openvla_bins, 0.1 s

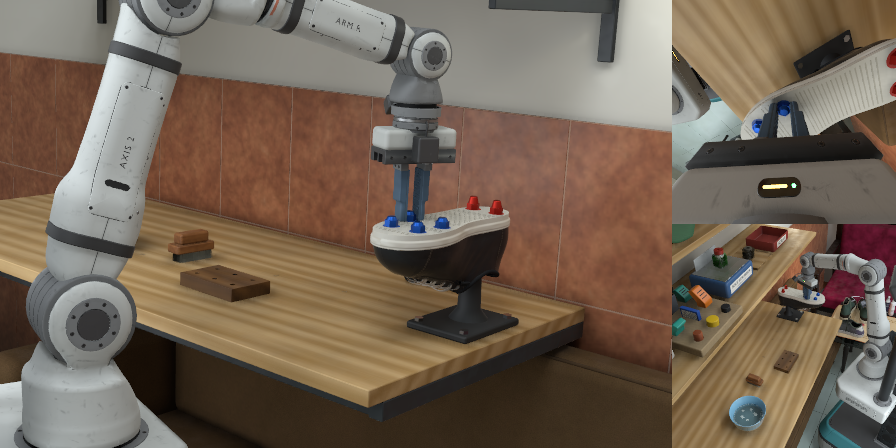R 105 -17 1484, -5 98 22, 92 -4 40, 17. Base. Camera 478, 4 -98 -21

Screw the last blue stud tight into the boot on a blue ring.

128 128 128 128 128 128 0 128 128 128
